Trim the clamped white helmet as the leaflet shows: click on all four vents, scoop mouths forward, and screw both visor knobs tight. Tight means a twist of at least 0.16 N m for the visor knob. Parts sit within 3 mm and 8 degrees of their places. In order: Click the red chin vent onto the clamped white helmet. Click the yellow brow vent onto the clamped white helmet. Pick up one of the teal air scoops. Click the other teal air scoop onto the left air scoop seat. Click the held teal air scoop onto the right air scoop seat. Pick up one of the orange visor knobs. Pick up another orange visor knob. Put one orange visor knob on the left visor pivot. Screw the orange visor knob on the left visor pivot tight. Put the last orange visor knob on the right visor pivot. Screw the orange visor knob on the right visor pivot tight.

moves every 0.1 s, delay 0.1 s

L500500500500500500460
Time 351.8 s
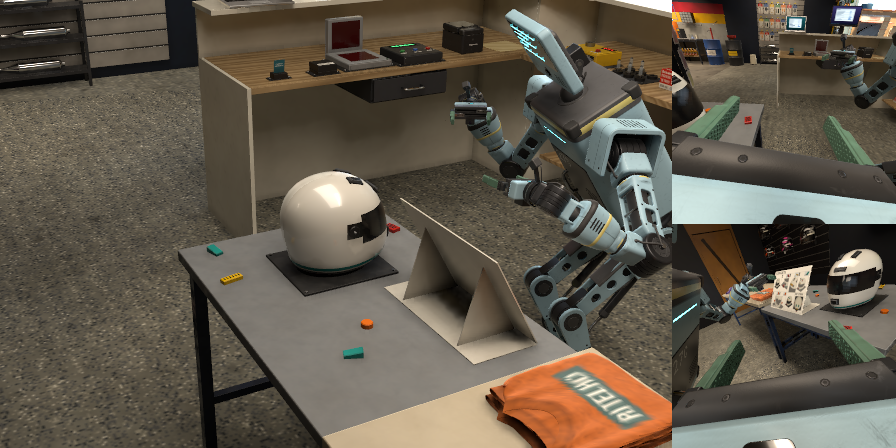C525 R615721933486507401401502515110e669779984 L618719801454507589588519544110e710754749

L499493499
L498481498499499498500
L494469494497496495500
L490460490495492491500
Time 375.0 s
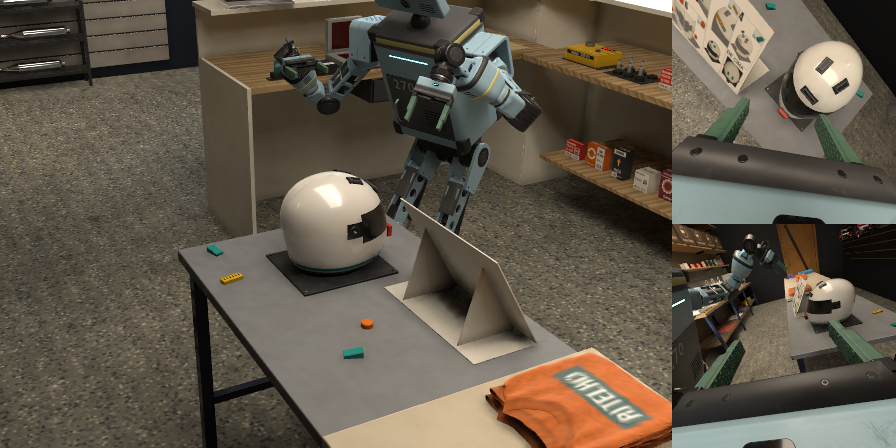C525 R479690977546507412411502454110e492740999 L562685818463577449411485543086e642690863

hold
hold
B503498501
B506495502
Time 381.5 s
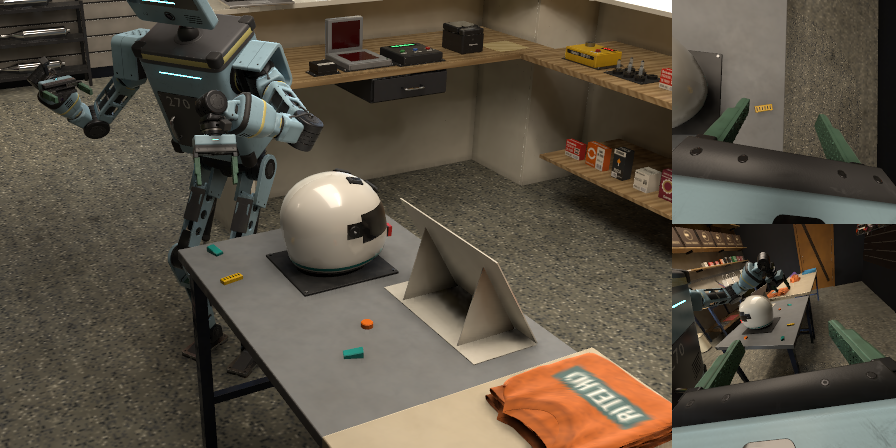C525 R291690900569507428428502431110e279740989 L422715771511586450406492466086e477697836

L504554500501489498500
L503555500501489498500
L504554499501490498500
L503554498501491498500
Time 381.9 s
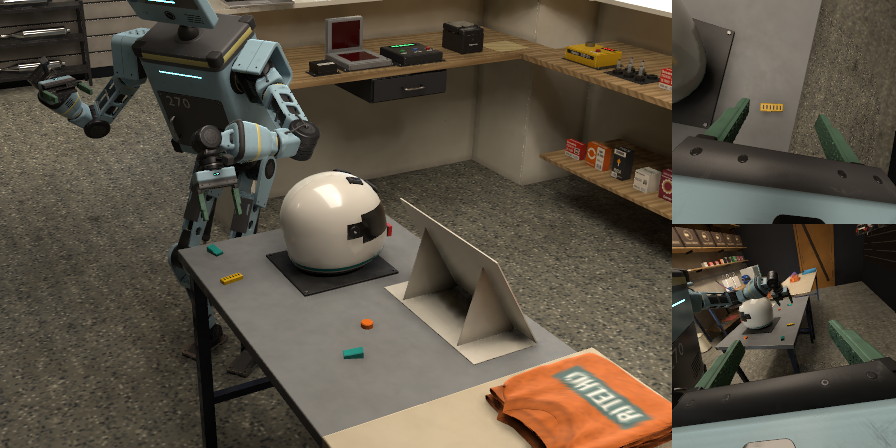C525 R291690900569507428428502431110e279740989 L424739771524586455414497449086e474706838

L503552498500492497500
L502542498500495498500
L502530498
L501515498
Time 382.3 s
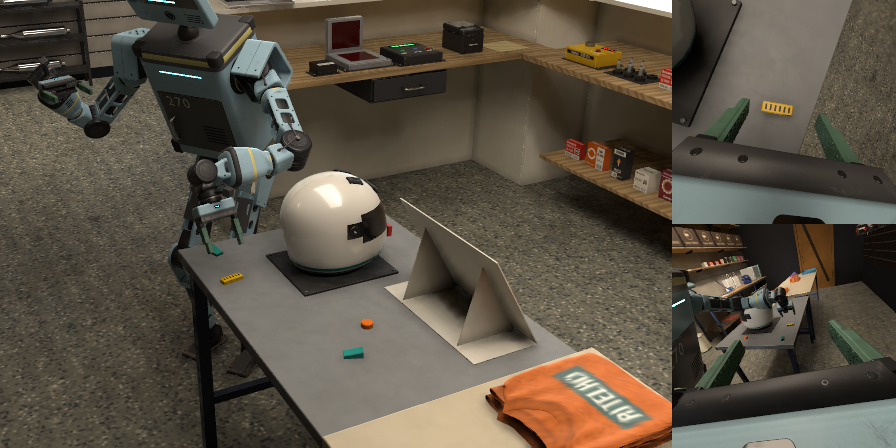C525 R291690900569507428428502431110e279740989 L425762770532586460421500439086e469714840

hold
hold
L503514500500499500500
L505527498500498500500
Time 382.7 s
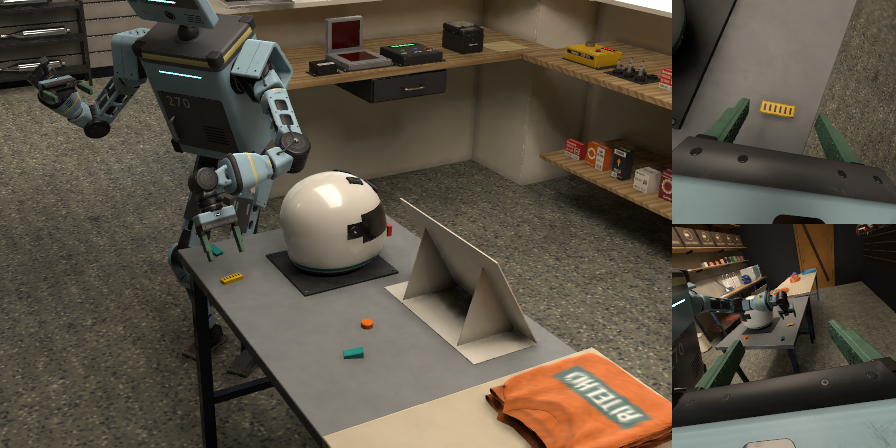C525 R291689901569507428428502431110e279740989 L426765769532586459421500439086e468715840

L505531497
L505527497499499500500
L504522498
L503515497
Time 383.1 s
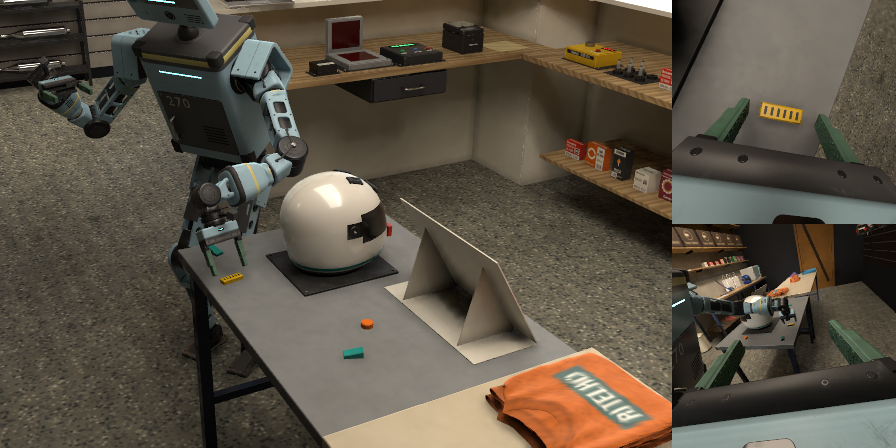C525 R291690900569507428428502431110e279740989 L428778768533586460423500437086e466719842

L502509498
L501505499
hold
hold
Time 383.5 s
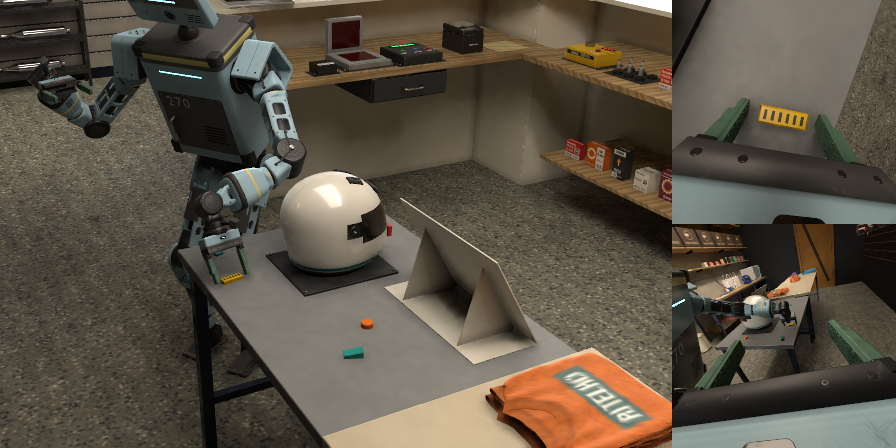C525 R291689900569507428428502431110e279740989 L429782767533586460423500437086e465721843

hold
L500500500500500500461
hold
hold
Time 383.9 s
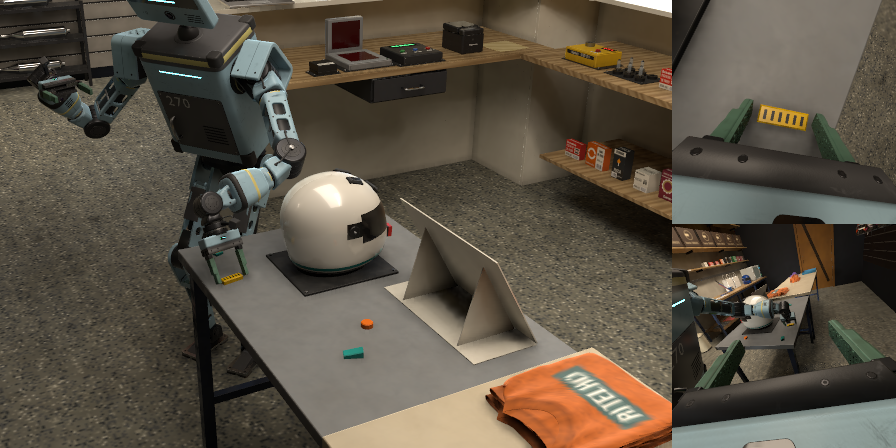C525 R291689900569507428428502431110e279740989 L429782767533586460423500437071e465721843

hold
hold
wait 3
L499488501
L498474502
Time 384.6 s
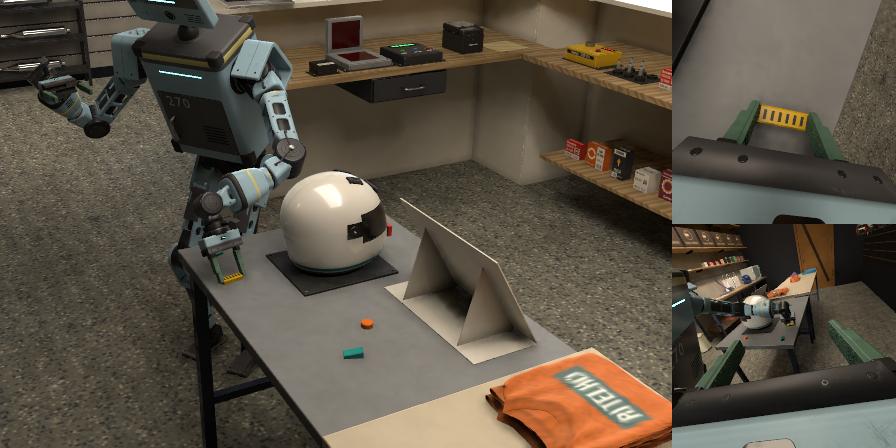C525 R291690900569507428428502431110e279740989 L429782768533586460423500437061e465721843

L499460502500499501500
L500451503500498502500
L503446504500496504500
L507447505500493506500
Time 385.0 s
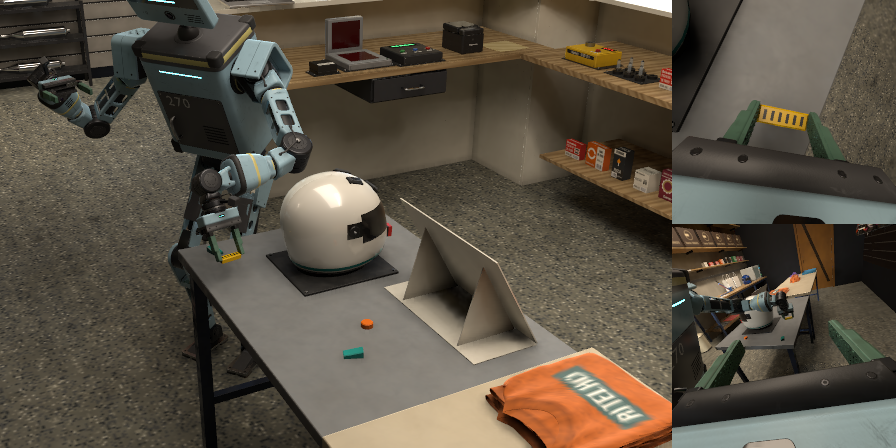C525 R291689900569507428428502431110e279740989 L428763769531586460424498435061e469716841

L512448507499491509500
L517449509499490510500
L521451510500490510500e526478504
L525454511500489511500
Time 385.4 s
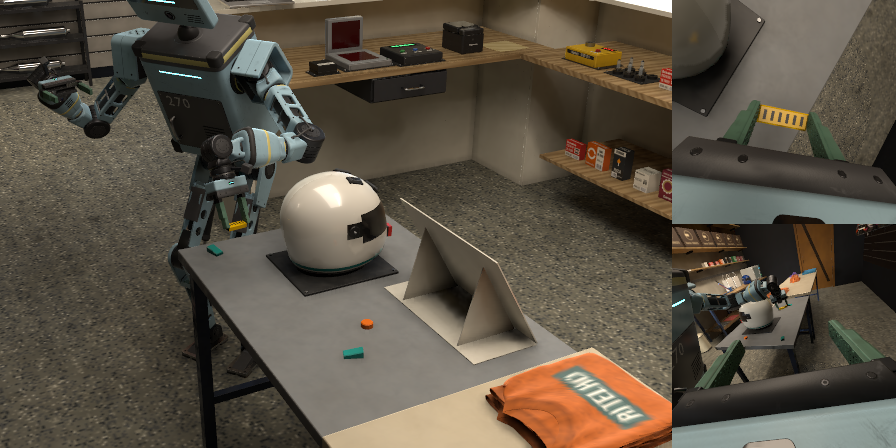C525 R291690900569507428428502431110e279740989 L434740773525589462434487426061e478708841

L529457513500488512500
L532460515501487512500
L536463516501487512500
L539465516501487512500
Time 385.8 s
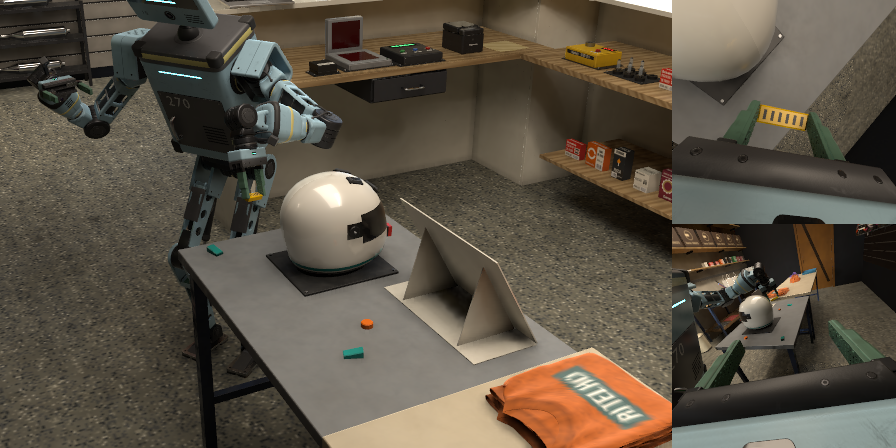C525 R291689901569507428428502431110e279740989 L447722779515593465451477416061e491698846

L541469516502486512500
L543472517503486512500
L544475517503487512500
L543477517502487512500e530435545
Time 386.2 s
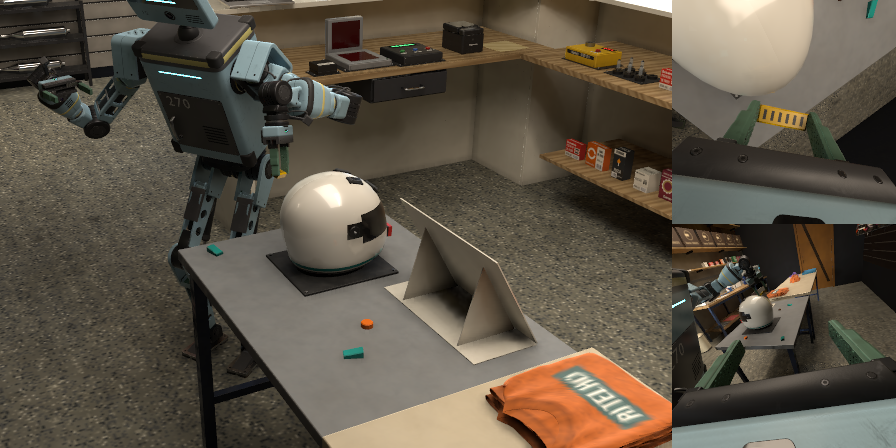C525 R291689900569507428428502431110e279740989 L465709786505595470474472408061e506685857

L545479518503486512500e522438548
L548481519503485512500e514454544
L549484519504486511500e510470539
L549487520505486511500e507481532
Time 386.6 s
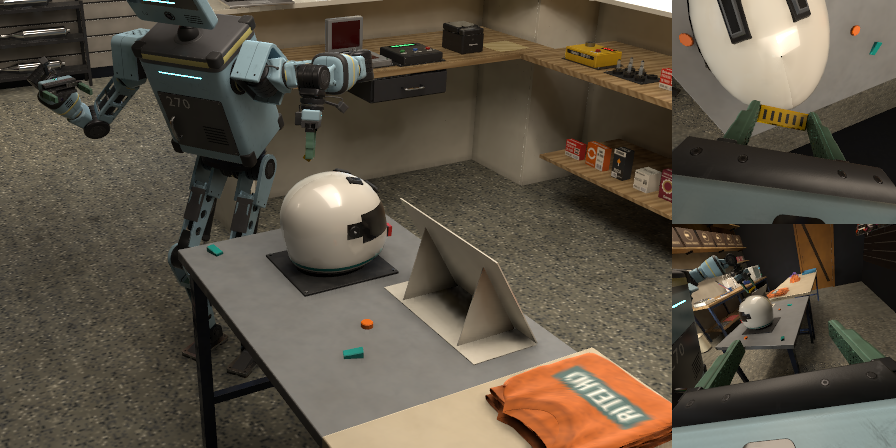C525 R291690901569507428428502431110e279740989 L485700794494596474499473404061e516660877

L550491520505486511500e506488527
L550494519506486510500e504494521
L551497519506485510500e503497515
L551502519507485510500
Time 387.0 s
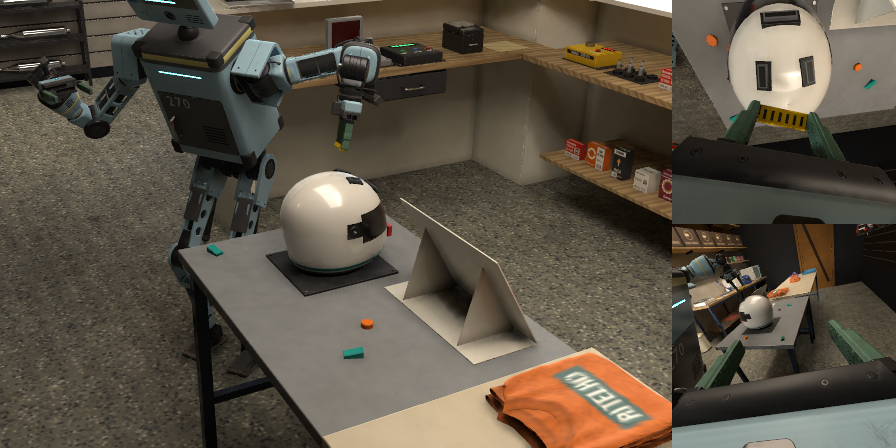C525 R291690901569507428428502431110e279740989 L507696803482596479523483404061e519654890

L550507518507486510500
L548513517507486509500
L539526512506490506500
L528537506504495502500
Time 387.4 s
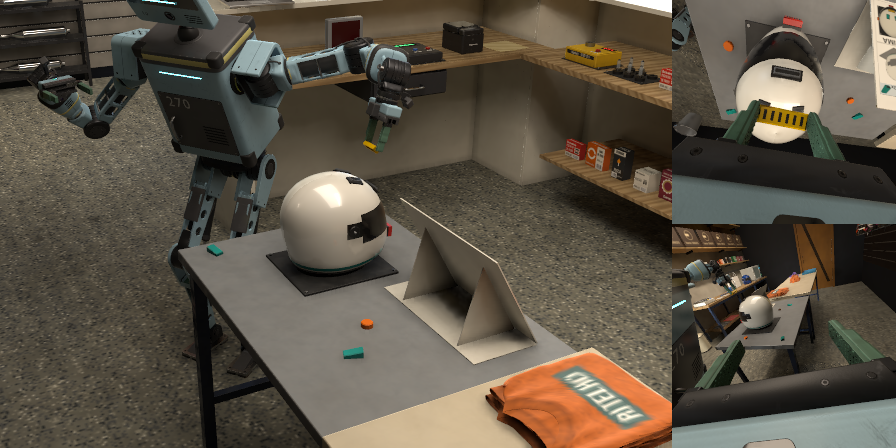C525 R291689901569507428428502431110e279740989 L528700810471594483545498410061e520655893

L513537500
L499529497500500500500e502510498
L496517498
L498505499
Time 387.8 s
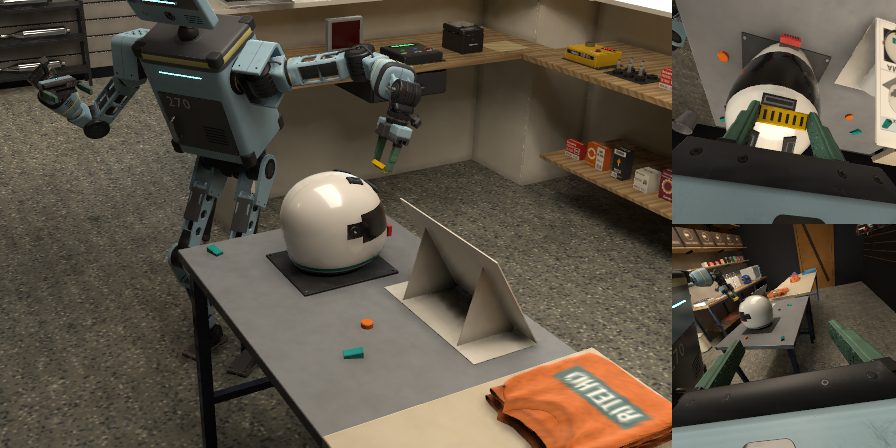C525 R291689900569507428428502431110e279740989 L532715810470594485547501412061e521659890

hold
hold
L497508500
L495516500
L494518499
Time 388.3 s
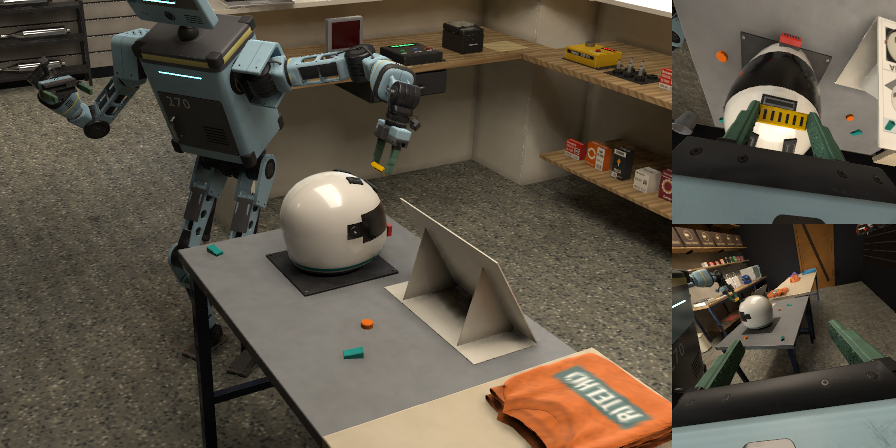C525 R291689901569507428428502431110e279740989 L532717810470594485547500412061e521660890

L493516499500501501500
L494514500
L496511500
L498507499
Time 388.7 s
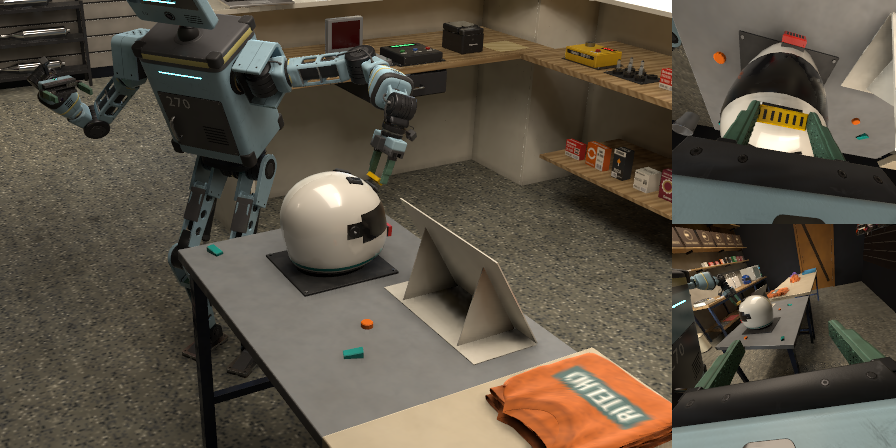C525 R291690900569507428428502431110e279740989 L529724810469594485546501411061e521661890

L497504498
L497503499
L497503499
L496503498
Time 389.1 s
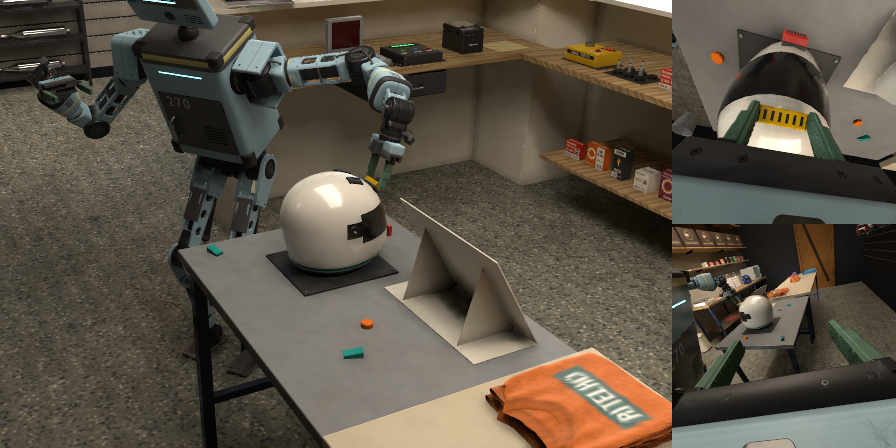C525 R291689900569507428428502431110e279740989 L528726809470594485546501411061e521661890

L496503498
L497502499
hold
hold
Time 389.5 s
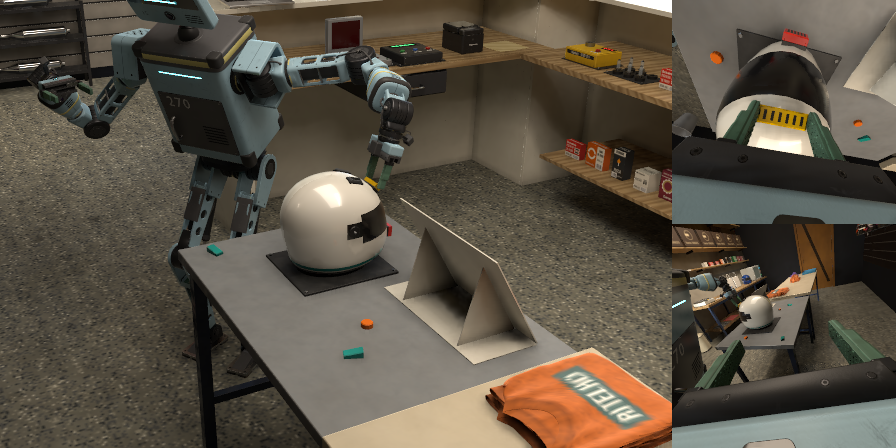C525 R291689901569507428428502431110e279740989 L527727809470594485546501411061e521661889

L495503498
L494505497
L492506496
L491508495
L490508495
L490508495
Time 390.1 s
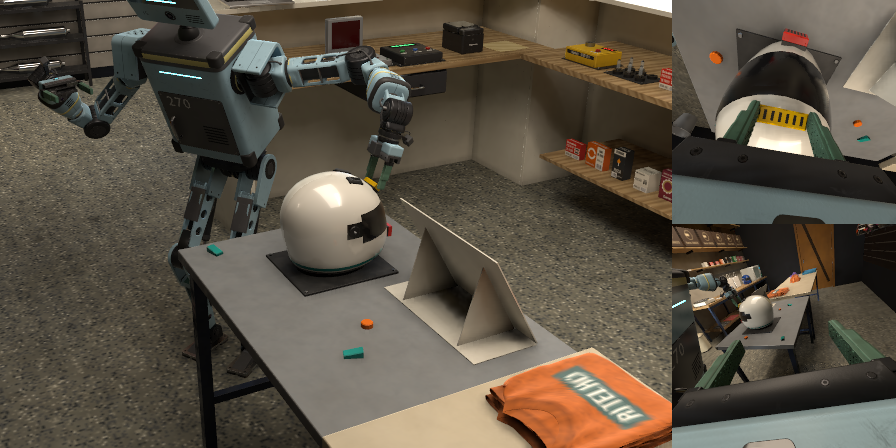C525 R291689901569507428428502431110e279740989 L527727809470594485546500411061e521662889

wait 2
L494505497
L498501499
L500499500
L501497500
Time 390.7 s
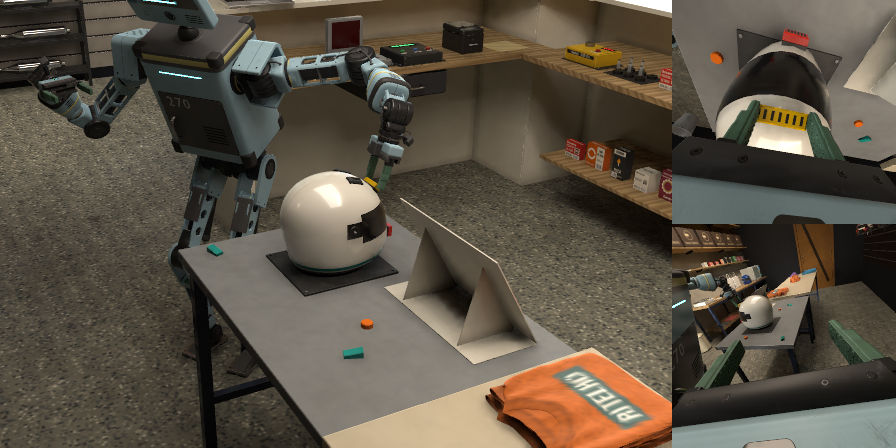C525 R291690901569507428428502431110e279740989 L527727809470594485546501411061e521661889

L501497500
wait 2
L500498500499500501519
L499499500
L500499500
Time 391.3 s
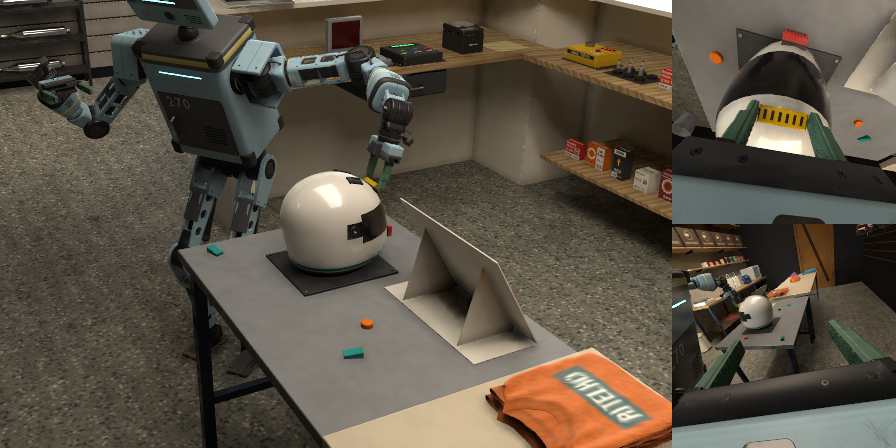C525 R291689900569507428428502431110e279740989 L527727809470594485546500411071e521661889

hold
L500500500
L501498501
L505490503e501501503
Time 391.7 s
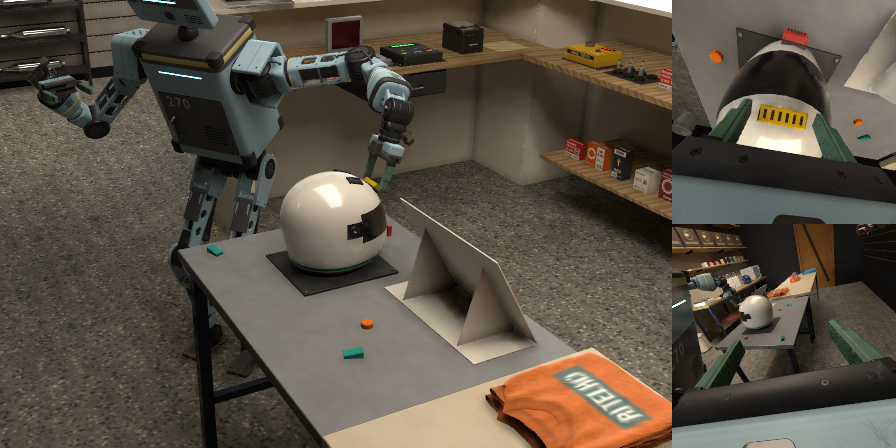C525 R291689900569507428428502431110e279740989 L527727809469594485546500411080e521661889

L508480505500501500500e501498506
L504466508498506499500e501493511
L496457509495512498492
L481457508492520497500
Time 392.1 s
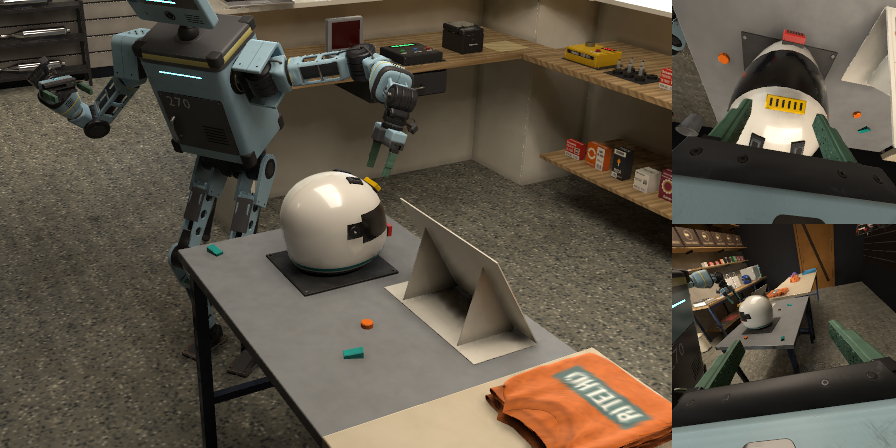C525 R291690900569507428428502431110e279740989 L529715812469594484540498408080e521660892

L468463506489527496500
L458472504487531496500
L453480503487531496500e502502514
L450487502487530495500e503506510
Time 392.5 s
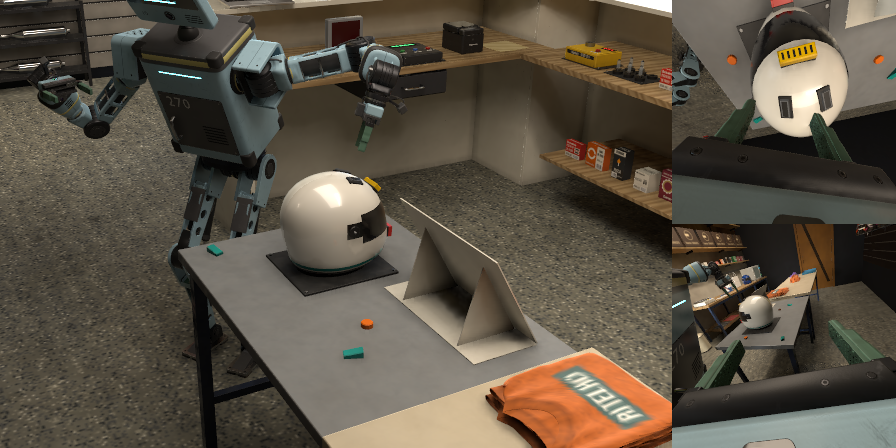C525 R291689901569507428428502431110e279740989 L514700815469593481500480402072e522655900

L448491502487529495500e502506506
L448496502488528495500e502506502
L447501502488528495500e502508498
L447504502488528495500e501508494
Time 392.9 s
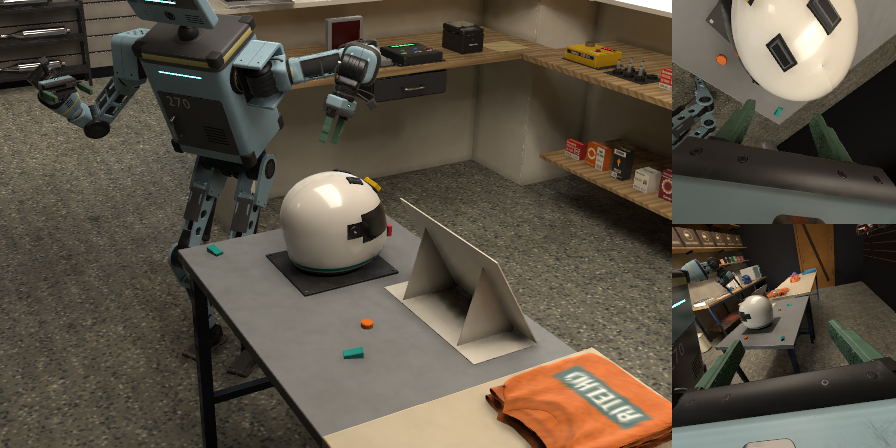C525 R291689901569507428428502431110e279740989 L492697816468592477456464418072e523658903

L448508501489526495500e500507489
L449511501488525494500e500508487
L450513501488526494500
L451517502489525494500
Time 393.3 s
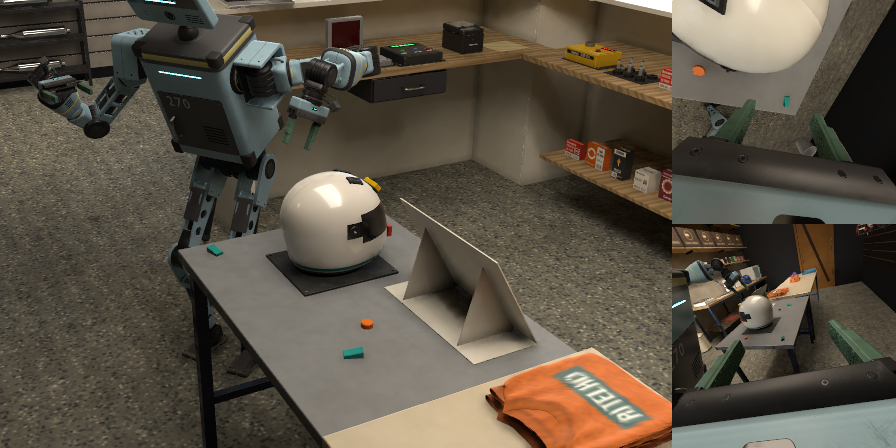C525 R291689900569507428428502431110e279740989 L469702816467590473425457449072e523661899

L452520501488525494500
L453523501488524494500
L455526502489524494500
L457528501489523493500
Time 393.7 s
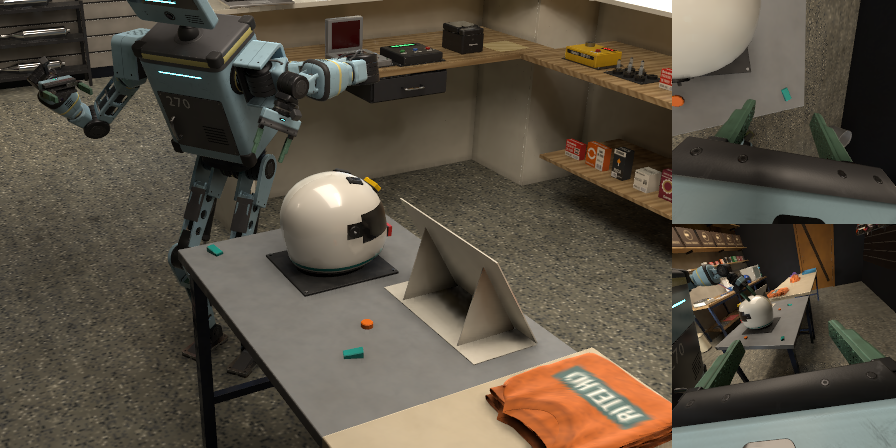C525 R291689901569507428428502431110e279740989 L448711817465589471409460489072e521664889

L459531501488523493500
L461534501489522493500
L463536501489521493500
L466539500489521494500
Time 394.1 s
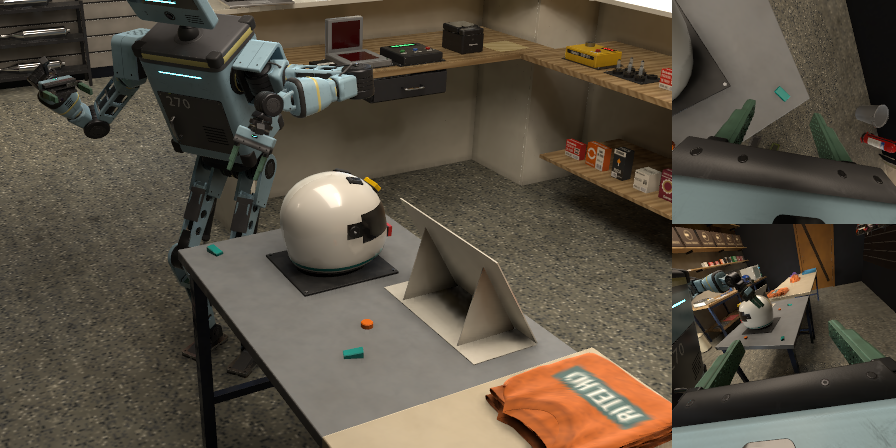C525 R291689901569507428428502431110e279740989 L430725817464588468408472527072e517670875

L470541500490520494500
L473543499490519493500
L476545499490519493500
L480547498490517494500
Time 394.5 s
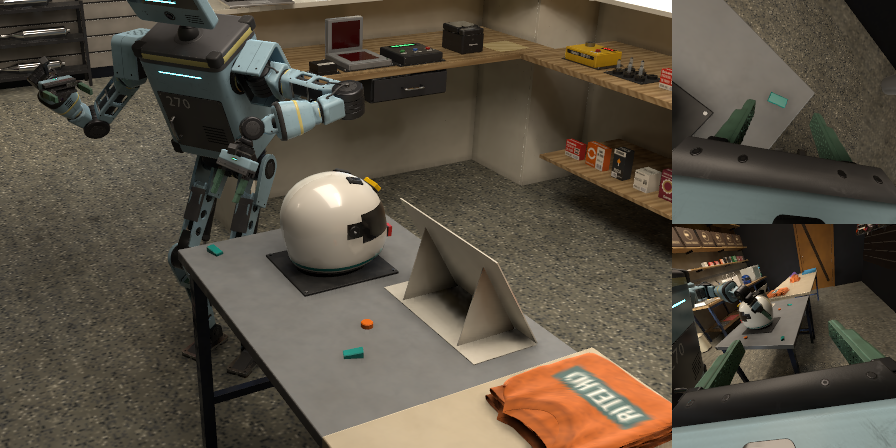C525 R291689901569508428428502431110e279740989 L417744816463586465419488557072e510681862

L484547498491515494500e483522483
L489538498495509496500e486519488
L494526497498503499500e491514494
L498516499
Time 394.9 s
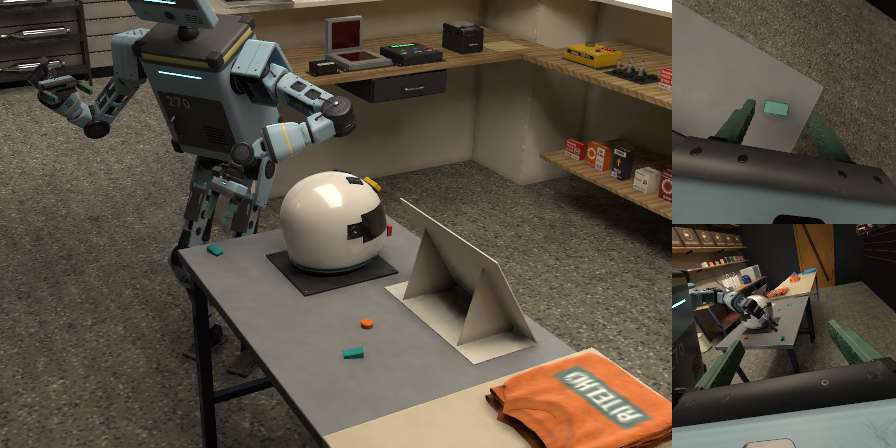C525 R291689900569507428428502431110e279740989 L411762815463585463430500571072e503692854

L499504499500500500500
hold
hold
L500514496
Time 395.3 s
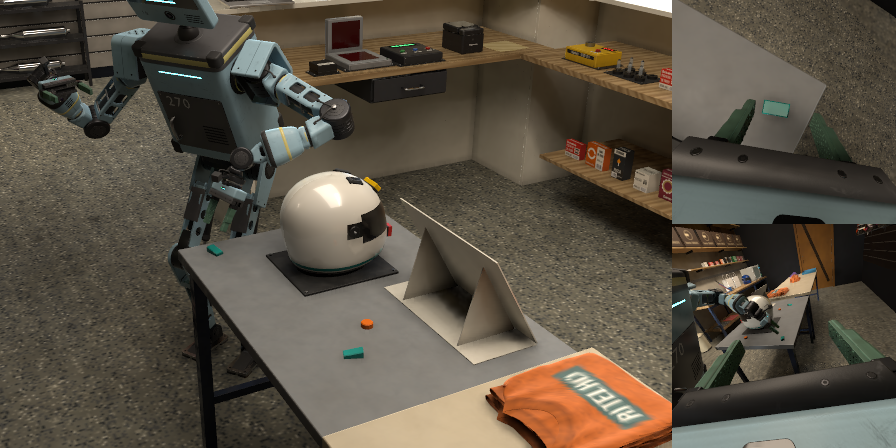C525 R291689901569507428428502431110e279740989 L410764815463585463430500571072e501694854

L499529493
L498533493
L498529494500499500500
L499523495
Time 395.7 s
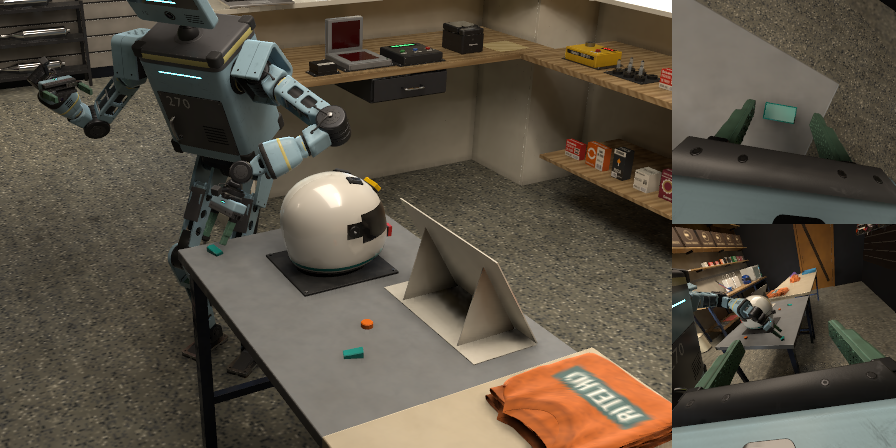C525 R291690900569507428428502431110e279740989 L410776812463585464430500571072e499698853

L500516497
L500509498
L499505499
L500502499
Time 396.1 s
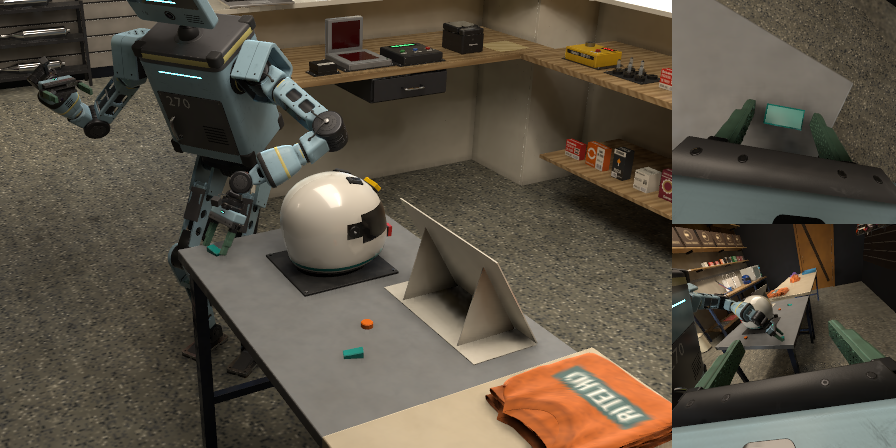C525 R291689900569507428428502431110e279740989 L410782810463585463429500571072e496703852

hold
hold
hold
L500500500500500500461
hold
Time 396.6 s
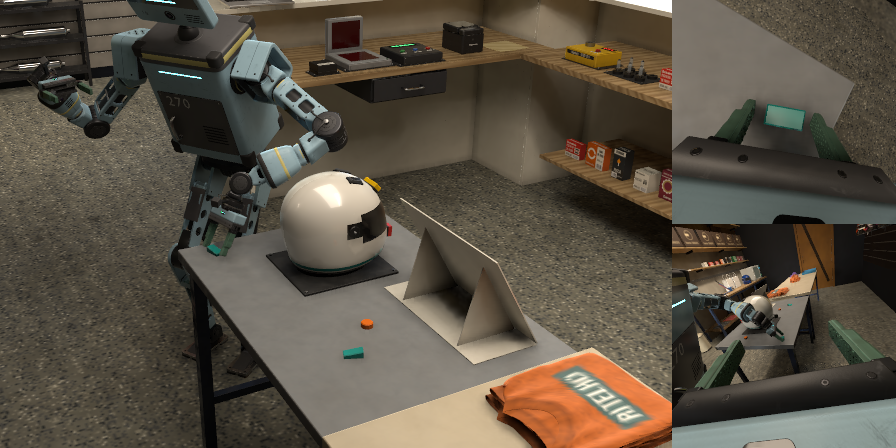C525 R291689900569507428428502431110e279740989 L410782810463585463429500571072e496703852

hold
hold
hold
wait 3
L500488501
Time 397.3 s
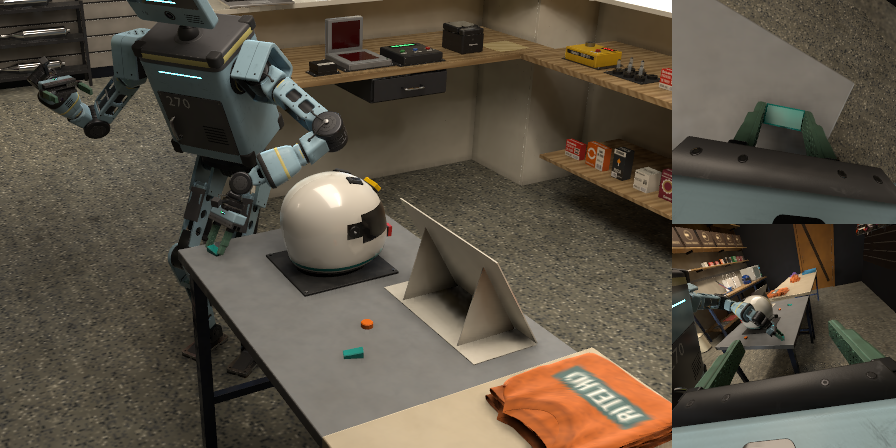C525 R291689900569507428428502431110e279740989 L410782810463585463429500571047e496703852

L501475501
L500462499499501499500
L499454497498503498500
L497450495496505497500e505478498
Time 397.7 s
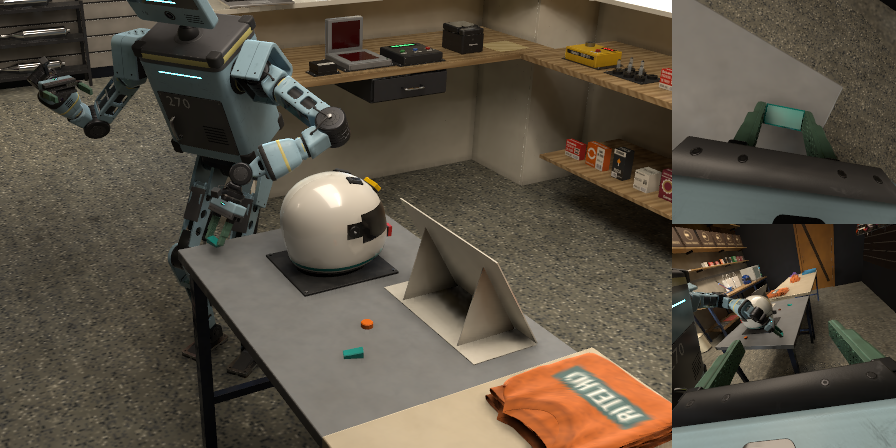C525 R291689900569507428428502431110e279740989 L410772810463585463430501571047e499698852

L495450493495506497500
L494451491495506496500
L493451490494507496500
L492451488494508496500
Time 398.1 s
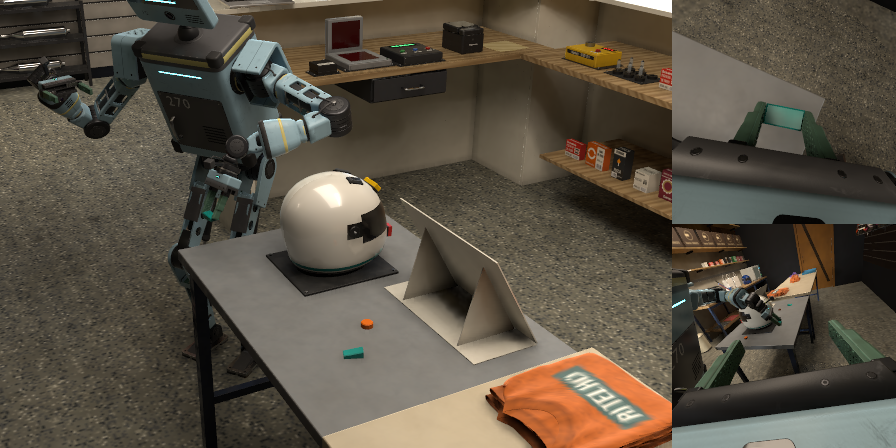C525 R291689901569507428428502431110e279740989 L408750808464584460436509576047e500690852

L492452487493508495500
L491452487493508495500
L491452487493508495500
L491451486493509494500
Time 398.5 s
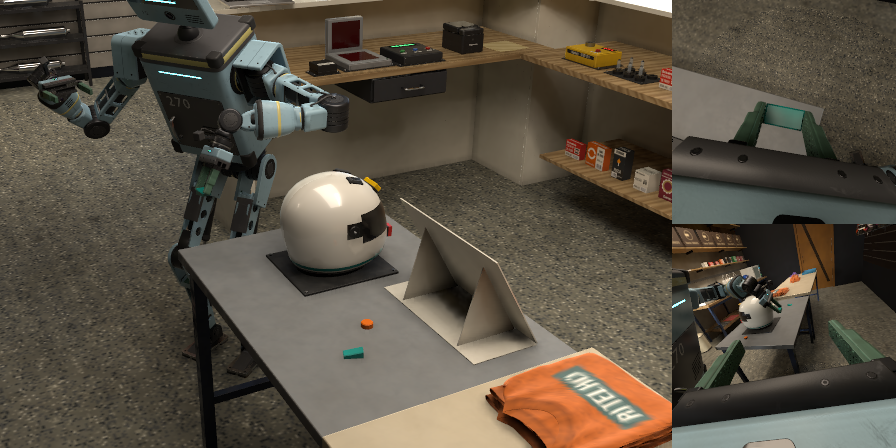C525 R291689900569507428428502431110e279740989 L405729803465583456447521582047e498687848

L490452486492509494500e484488486
L490453486492509494500
L490454487492509494500
L492462489494507495500
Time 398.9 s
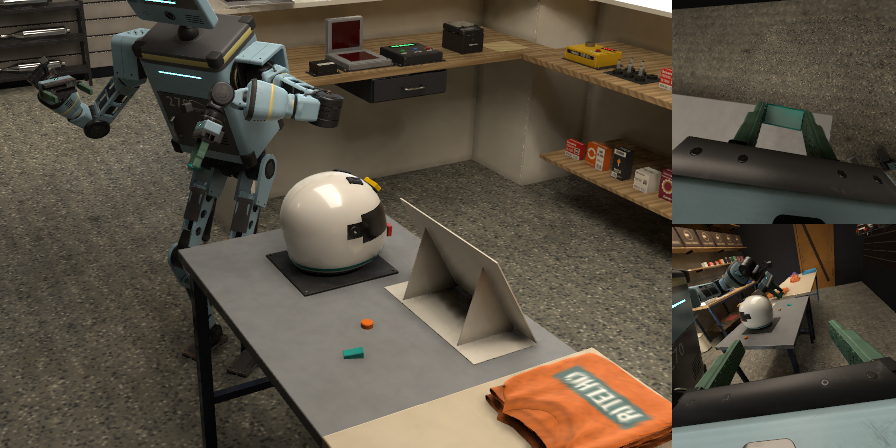C525 R291689900569507428428502431110e279740989 L401707797466581452462535585047e491682843

L495473492495505496500
L497486495
hold
hold
